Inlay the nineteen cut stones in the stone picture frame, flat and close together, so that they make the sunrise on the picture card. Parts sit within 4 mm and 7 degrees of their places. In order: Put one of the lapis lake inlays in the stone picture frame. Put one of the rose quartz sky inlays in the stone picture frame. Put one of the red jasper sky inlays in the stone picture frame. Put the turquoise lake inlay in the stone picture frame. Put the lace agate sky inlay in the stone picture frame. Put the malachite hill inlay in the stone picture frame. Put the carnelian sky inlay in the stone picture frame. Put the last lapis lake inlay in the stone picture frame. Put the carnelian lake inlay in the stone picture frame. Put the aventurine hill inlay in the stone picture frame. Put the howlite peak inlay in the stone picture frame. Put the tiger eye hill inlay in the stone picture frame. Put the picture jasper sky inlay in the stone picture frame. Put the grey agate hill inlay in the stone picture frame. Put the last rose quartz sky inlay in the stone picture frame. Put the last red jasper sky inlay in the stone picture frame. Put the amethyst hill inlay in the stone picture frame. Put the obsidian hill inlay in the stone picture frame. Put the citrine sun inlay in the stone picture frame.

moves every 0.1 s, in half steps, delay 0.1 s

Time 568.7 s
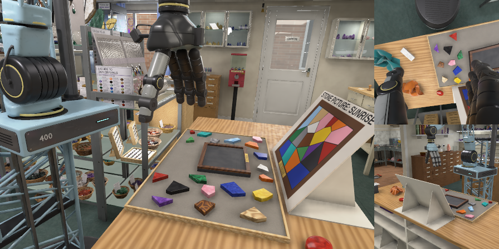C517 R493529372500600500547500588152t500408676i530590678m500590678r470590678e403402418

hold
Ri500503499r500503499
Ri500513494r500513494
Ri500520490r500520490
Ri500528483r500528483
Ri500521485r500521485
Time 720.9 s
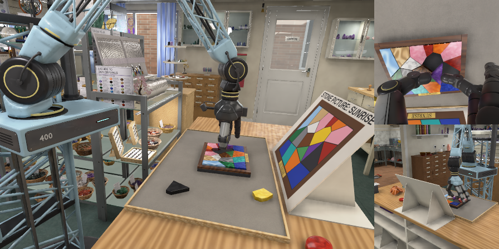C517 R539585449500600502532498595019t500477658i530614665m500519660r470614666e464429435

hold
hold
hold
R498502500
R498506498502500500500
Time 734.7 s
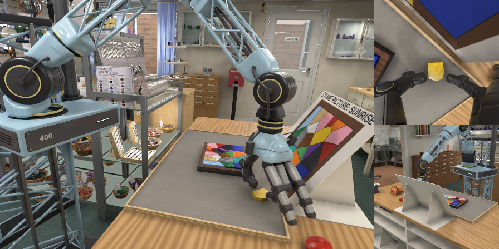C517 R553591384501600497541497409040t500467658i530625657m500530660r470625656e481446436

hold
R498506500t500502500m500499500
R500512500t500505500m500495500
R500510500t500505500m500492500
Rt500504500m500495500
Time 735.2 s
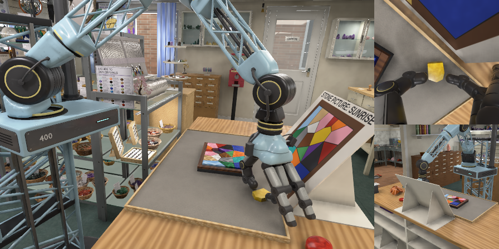C517 R553592384501600497541497409037t500469658i530625657m500529660r470625656e482446436

Rt500503500m500495500
Rt500499500m500499500r500499501
Rt500499499i500496504m500498499r500495504
Rt500501499i500494505m500496499r500493506
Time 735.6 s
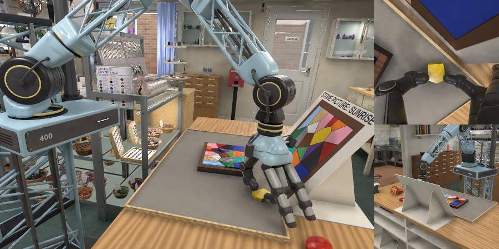C517 R553593384501600497541497409030t500471658i530624657m500525660r470625657e482447436

R500498500i500493506r500493506
R500490500i500494505r500494505
R498478504500502500500i500495504r500495504
R491466517502512500500i500496503r500496503
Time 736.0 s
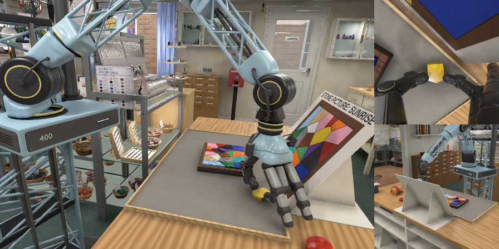C517 R553592384501600497541497409030t500471658i530617663m500524660r470617664e481446436

R487458537500524500500
R478464562500540500500
R472476582500554500500
R467486593500560500500
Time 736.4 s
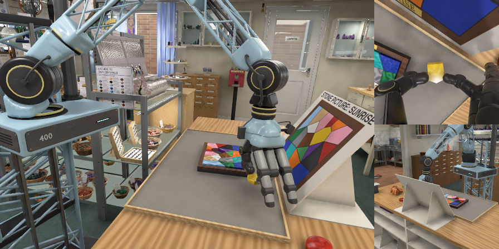C517 R550584394501600498519498402030t500471658i530614665m500524661r470614666e476441443

R467490597500562502500e467494593
R467496599500564502500
R467498599500564502500
R465498595500564502500
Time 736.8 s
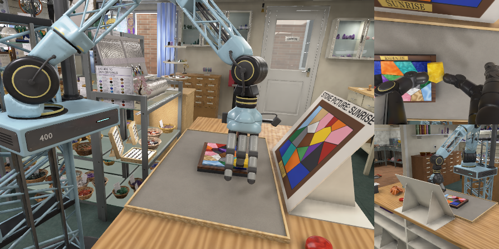C517 R543582414500600497472498404030t500471658i530614666m500524661r470614666e468439461

R465498595500564500500
R467502595500562500500
R467504591500560502500
R472504578500552502500e463516567
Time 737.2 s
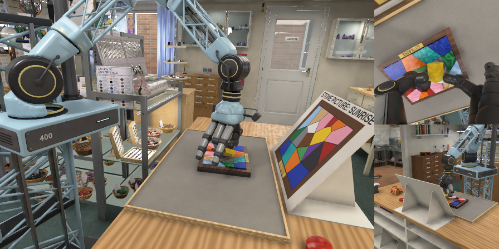C517 R536582435499600498431498427030t500471658i530614666m500524661r470614666e459439478

R477506566500542500500e468516556
R484508549500532500500
R489512535502522502500
R493514519502512502500
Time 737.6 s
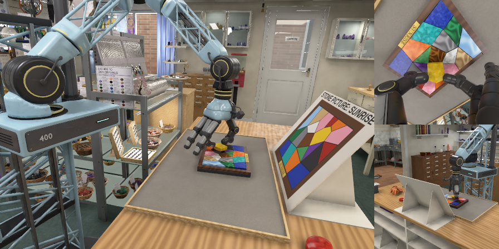C517 R531584447498600498413498451030t500471658i530614666m500524661r470614666e452442490

R496510506
R498504500
hold
hold
hold
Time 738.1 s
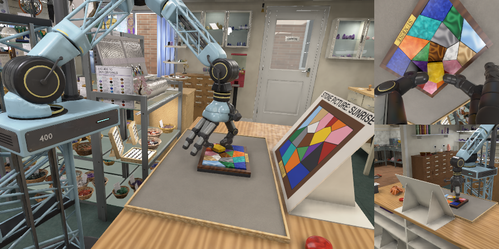C517 R531586449498600499411497454030t500471658i530614666m500524661r470614666e452443492

R500500498
R500502498
R500504498
R500508500
R500510500500502500500
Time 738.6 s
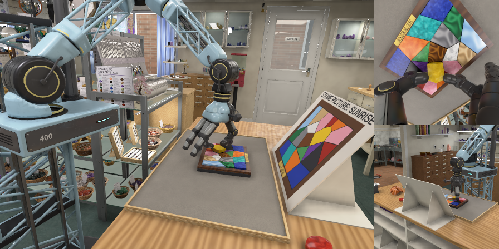C517 R531586449498600499411497454030t500471658i530614666m500524661r470614666e453444492

R500510500
R498506500
R498502498
hold
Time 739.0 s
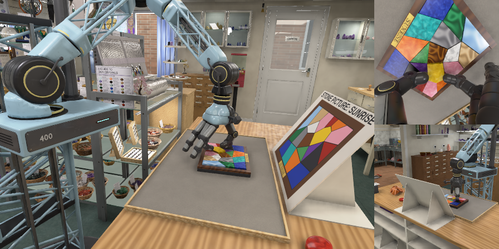C517 R531588449497600499411497455030t500471658i530614666m500524661r470614666e454445492

hold
R500500500
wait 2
Rt500501500m500498499
Rt500500499m500499500
Rt500499500m500501500
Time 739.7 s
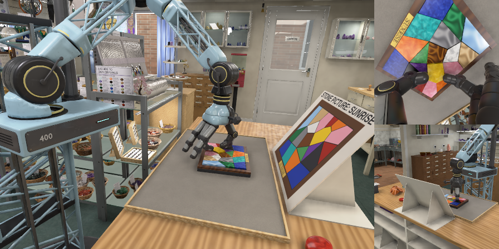C517 R531588449498600499411497455030t500471658i530614666m500524660r470614666e454445492

hold
Rt500498500i500501499m500503500r500501499
Rt500497500i500506496m500505500r500506495
Rt500499500i500508494r500508493
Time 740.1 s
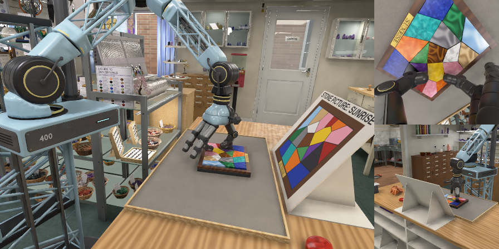C517 R531588449498600499411497455032t500470658i530614666m500525661r470614666e454445492

Ri500508494r500508494
Rr500506496
Ri500502498
Ri500502498r500501499
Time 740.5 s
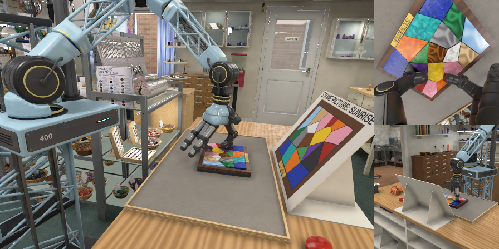C517 R531588449498600499411497455037t500469658i530622659m500529661r470624658e454445492

Ri500503497
hold
Ri500504496
hold
R500496500t500497500m500503499
R500490500t500494502m500506501
R500474500t500490507i500503497m500509506
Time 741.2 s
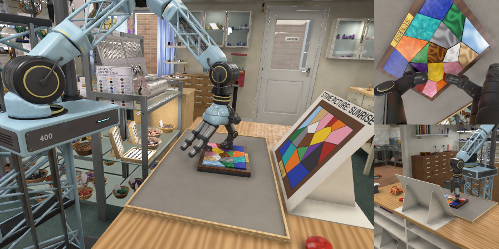C517 R531588449498600499411497455038t500468658i530622660m500530660r470623659e454445492

R500458500t500489512m500511512
R500440500t500488515m500510514
R500426502t500488512m500508510e462468495
R500416502t500489507i500503497m500510506e458466495
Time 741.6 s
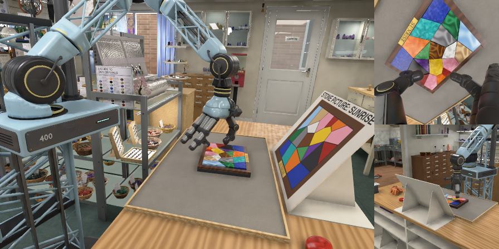C517 R531580449498600499411498454063t500456669i530621660m500543672r470623659e449440491

R500410504t500489502m500511503e457466493
R502410504
R502412504i500503497m500505500
R502420506
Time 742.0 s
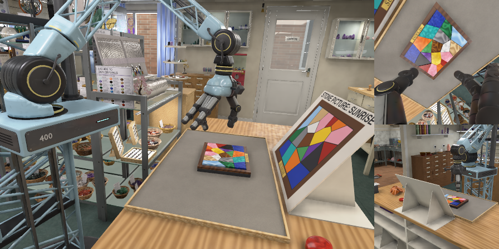C517 R531561450498600499411498455089t500442677i530620661m500555678r470623659e440433489

R502432506i500503497
R502446504i500503497
R502460504i500503497
R502474504i500503497
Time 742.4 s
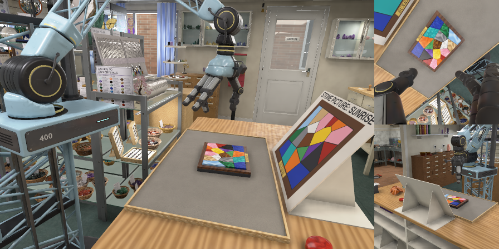C517 R531546451498600499411498455092t500441676i530618663m500557678r470623659e434427486

R502486504i500503497
R502492502i500504496
hold
Ri500506495
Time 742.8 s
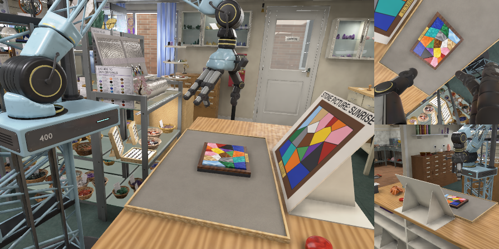C517 R532542452498600499411498455092t500441676i530615665m500557678r470623659e432426485

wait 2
Ri500505496
Ri500505496
Ri500505496
Ri500504496
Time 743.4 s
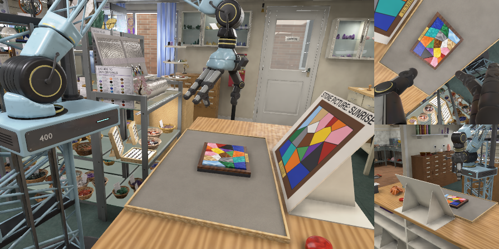C517 R532542452498600499411498455092t500441676i530620661m500557678r470623659e432426485

Ri500503497
hold
hold
hold
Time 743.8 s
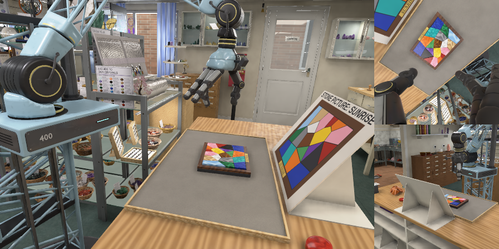C517 R532542452498600499411498455092t500441676i530624657m500557678r470623659e433426485

hold
hold
hold
hold
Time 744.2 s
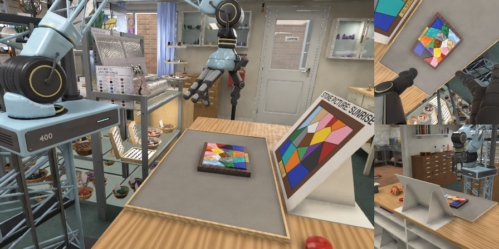C517 R532542452498600499411498455092t500441676i530625657m500557678r470623659e433426485

done
